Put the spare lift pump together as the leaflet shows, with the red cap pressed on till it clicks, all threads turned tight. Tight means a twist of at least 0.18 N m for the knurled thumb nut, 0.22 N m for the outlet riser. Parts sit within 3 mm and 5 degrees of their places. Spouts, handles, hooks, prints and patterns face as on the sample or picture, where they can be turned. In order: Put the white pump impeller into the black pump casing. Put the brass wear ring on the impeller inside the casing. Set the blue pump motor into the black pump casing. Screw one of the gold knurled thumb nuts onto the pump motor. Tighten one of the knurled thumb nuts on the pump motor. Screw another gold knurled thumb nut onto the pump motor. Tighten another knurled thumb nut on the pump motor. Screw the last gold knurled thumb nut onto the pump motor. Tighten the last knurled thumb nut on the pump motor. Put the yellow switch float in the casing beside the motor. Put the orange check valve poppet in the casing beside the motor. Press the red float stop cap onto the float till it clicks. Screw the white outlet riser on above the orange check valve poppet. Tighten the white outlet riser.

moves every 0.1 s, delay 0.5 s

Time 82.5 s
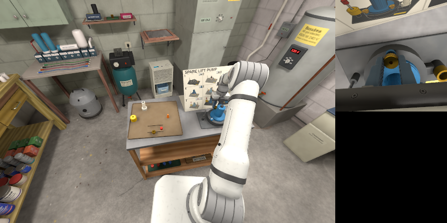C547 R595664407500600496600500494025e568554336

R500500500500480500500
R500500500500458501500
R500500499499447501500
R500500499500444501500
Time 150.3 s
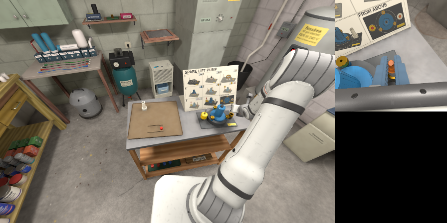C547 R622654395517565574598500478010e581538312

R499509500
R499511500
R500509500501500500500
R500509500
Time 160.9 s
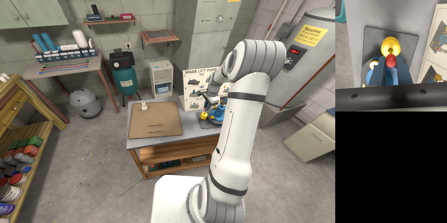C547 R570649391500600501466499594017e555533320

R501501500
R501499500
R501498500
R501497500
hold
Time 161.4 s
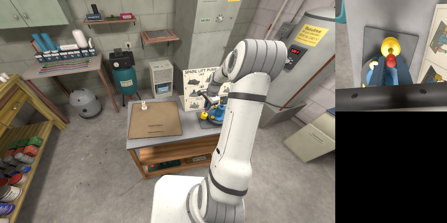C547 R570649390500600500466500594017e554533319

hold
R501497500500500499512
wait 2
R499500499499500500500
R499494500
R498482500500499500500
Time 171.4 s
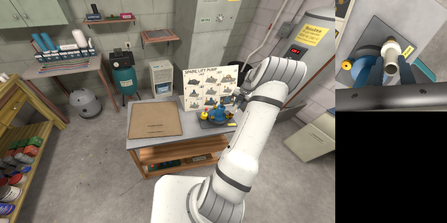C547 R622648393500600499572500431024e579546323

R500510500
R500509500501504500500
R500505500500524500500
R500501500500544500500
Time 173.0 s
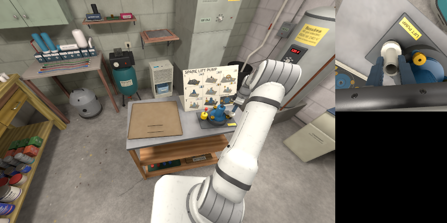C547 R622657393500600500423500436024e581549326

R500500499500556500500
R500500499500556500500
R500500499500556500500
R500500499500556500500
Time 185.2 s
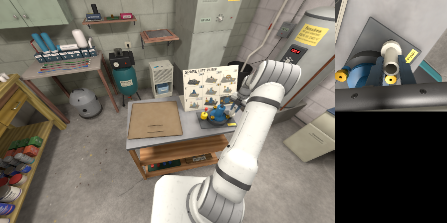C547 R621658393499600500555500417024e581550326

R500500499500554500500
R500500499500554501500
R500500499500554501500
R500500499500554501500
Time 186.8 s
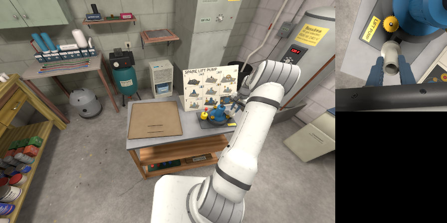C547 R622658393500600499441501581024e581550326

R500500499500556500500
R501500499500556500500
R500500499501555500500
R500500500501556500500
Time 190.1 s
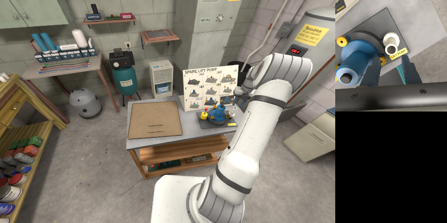C547 R619639389500600500594500465036e576540318

hold
hold
hold
hold
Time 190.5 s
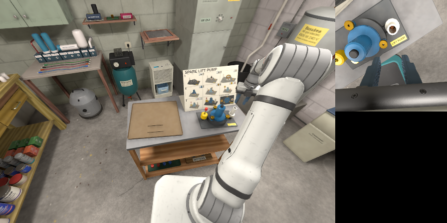C547 R616631384500600500594500465036e573534312

hold
hold
hold
hold
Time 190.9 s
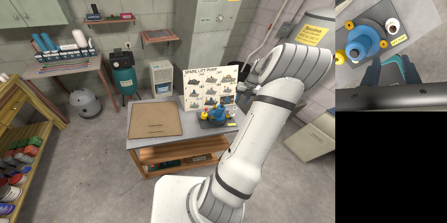C547 R616631385500600499594500465036e573534312

hold
hold
hold
hold
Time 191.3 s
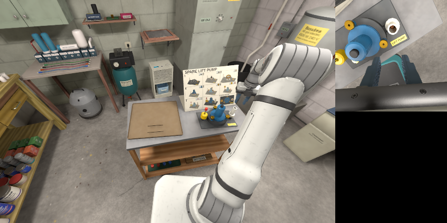C547 R616631385500600499594500465036e573534312

done
